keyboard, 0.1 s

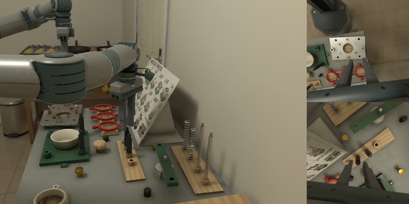R -78 417 876, 0 100 0, -51 0 -86, 34. L -390 279 1213, 0 100 0, -24 0 97, 31. Base. Camera 1326, 1 35 94, 100 -4 0

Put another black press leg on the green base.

R> a1 f10
